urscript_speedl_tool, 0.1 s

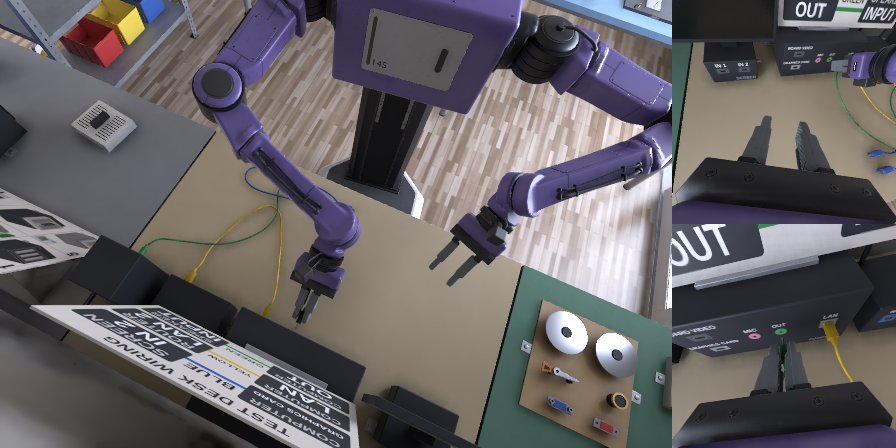R -21 795 135, -32 66 -68, -91 0 42, 10. L 265 720 209, -55 64 -53, -69 0 72, 36. Base. Camera 869, 6 92 39, 100 -6 0

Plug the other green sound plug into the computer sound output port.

speedl(in_tool([0.000, 0.000, 0.000, 0.00, 0.00, 0.00]), a=5) # right
rq_move(254) # right
speedl(in_tool([0.000, 0.000, 0.000, 0.00, 0.00, 0.00]), a=5) # left
rq_move(158) # left
set_base([0.000, 0.000, 0.00])
